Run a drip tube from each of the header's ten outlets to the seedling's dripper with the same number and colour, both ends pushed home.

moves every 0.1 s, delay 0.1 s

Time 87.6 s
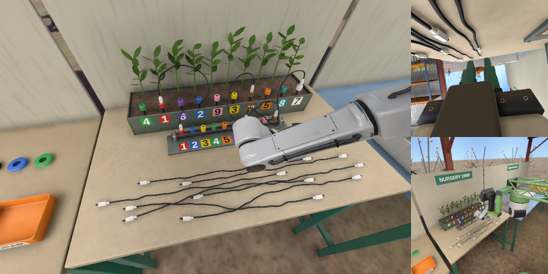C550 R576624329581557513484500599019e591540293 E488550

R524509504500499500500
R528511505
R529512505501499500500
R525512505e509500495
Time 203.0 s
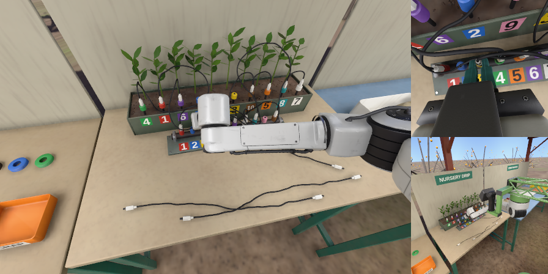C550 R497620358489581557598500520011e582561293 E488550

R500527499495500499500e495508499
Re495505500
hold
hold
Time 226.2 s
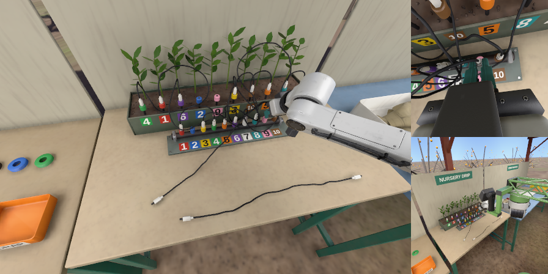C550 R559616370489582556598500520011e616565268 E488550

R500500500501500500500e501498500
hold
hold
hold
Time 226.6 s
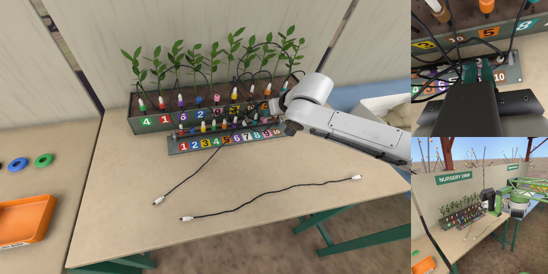C550 R559616370489582557598500520011e616565268 E488550

hold
hold
R499502500501500501500
R499504500
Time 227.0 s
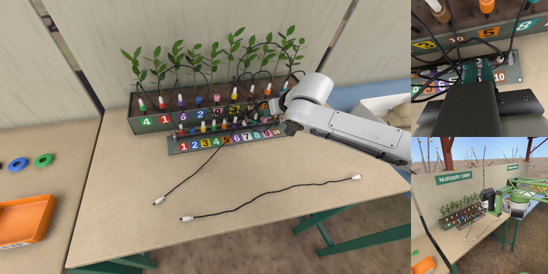C550 R558617370489581557598500520011e616565268 E488550

R500506499
R501507499
R500509499
R500511499499500500500
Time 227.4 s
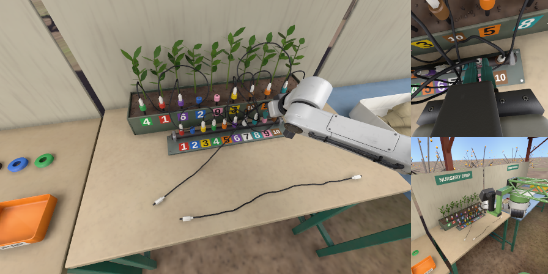C550 R558619370488581557598500520011e616567267 E488550

R500515499497500499500
R500519499496500499500
R500522499496500499500
R500522499496500499500
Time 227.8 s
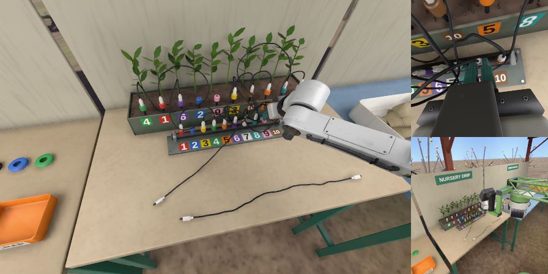C550 R559621370488581557598500520011e615569267 E488550

R500523499495500499500
hold
hold
R500521499
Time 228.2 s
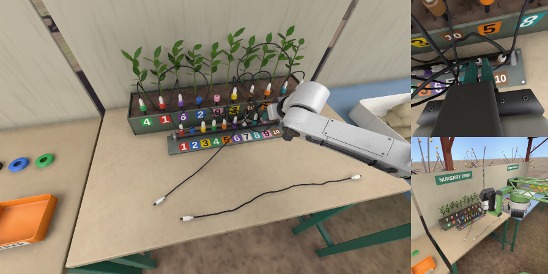C550 R558621370488580558598500520011e615569267 E488550

R500509499497500500500e499497504
R500498499499500500500e502494502
R500495499
R500495500500500500500
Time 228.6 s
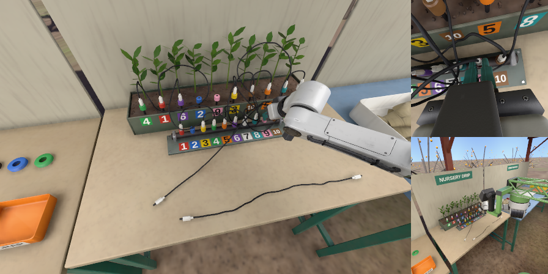C550 R558621370488581558598500520011e616567267 E488550

hold
hold
hold
hold
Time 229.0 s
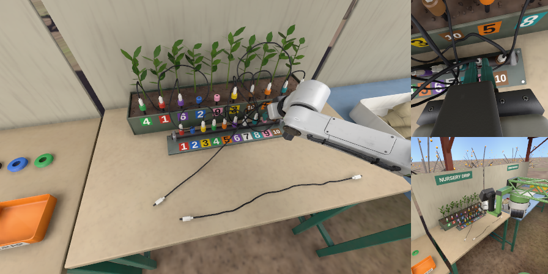C550 R558621370488581557598500520011e616567267 E488550

R500495499
hold
hold
hold
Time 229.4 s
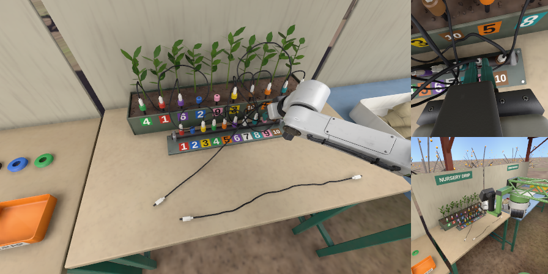C550 R558621370488581557598500520011e616567267 E488550

hold
hold
hold
hold
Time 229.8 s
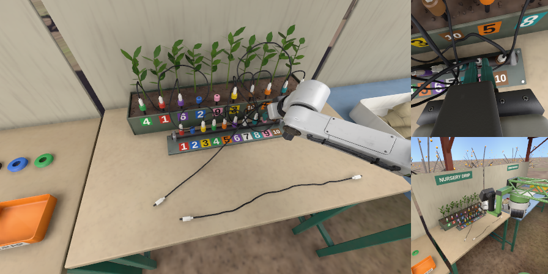C550 R558621370488581557598500520011e616567267 E488550

hold
hold
hold
hold
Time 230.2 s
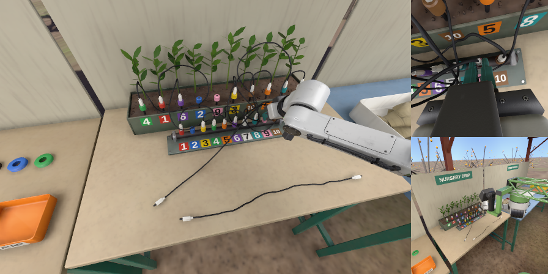C550 R558621370488581557598500520011e616567267 E488550

hold
hold
hold
hold
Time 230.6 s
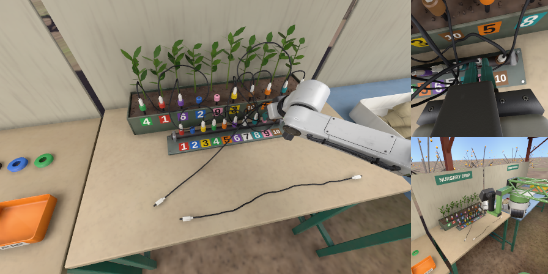C550 R558621370488581557598500520011e616567267 E488550

hold
hold
hold
hold
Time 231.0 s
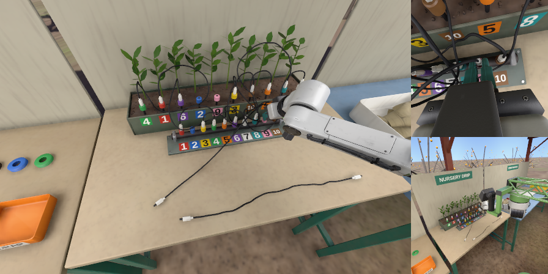C550 R558621370488581557598500520011e616567267 E488550

hold
hold
R500495499501500501510
R500495499501500501508
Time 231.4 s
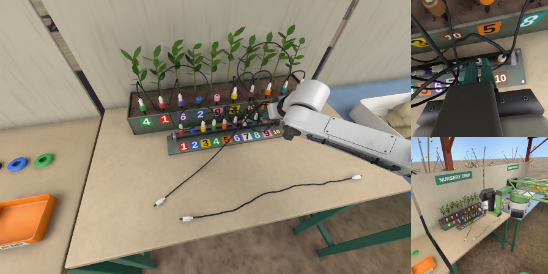C550 R558621370488581557598500520011e616567267 E488550

hold
hold
hold
hold
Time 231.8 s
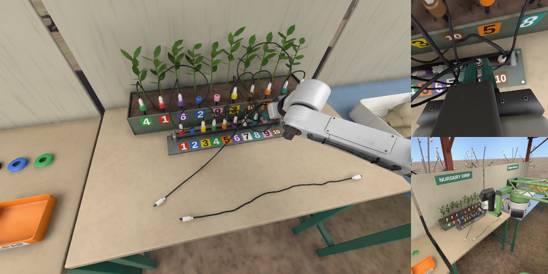C550 R558619370488581558598500520019e616567267 E488550

R500502498
R501496495
R502490491499501500500
R503479484497502500500
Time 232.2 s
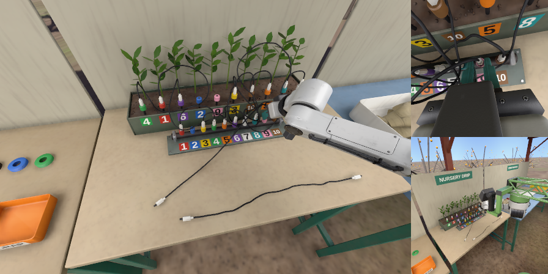C550 R559618369488581558598501520019e618567266 E488550

R504470477495503501500
R505463471492504503500e517473493
R504461467489505504500e517469494
R499463466487506505500e513469497
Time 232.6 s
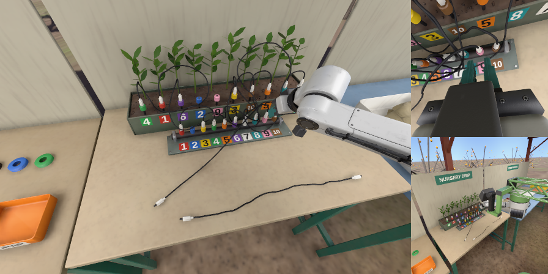C550 R560605359488585552599505515019e624557263 E488550

R492470465486507505500
R483480464484508505500
R476488464483509505500
R471493464483509506500
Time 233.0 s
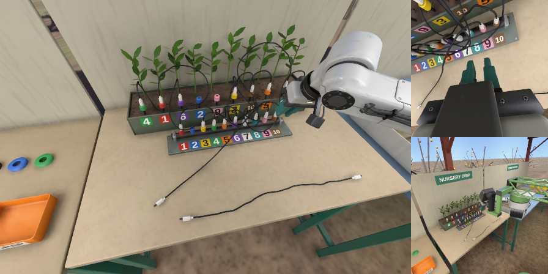C550 R556594344486593535599514503019e625549265 E488550

R469495464483509506500e491493513
R468496464483508506500
R467496466483508506500
R466501470483509506500
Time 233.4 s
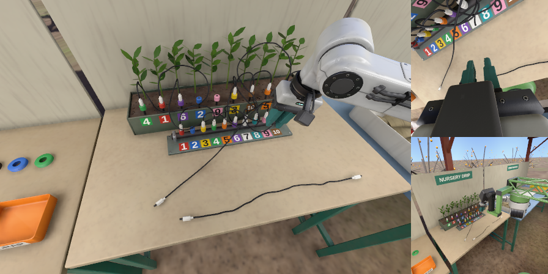C550 R543592329481597514597521486019e621548270 E488550

R464505475483509506500
R462511480483509506500e479510518
R460514484483509506500e479511517
R459515486483508506500
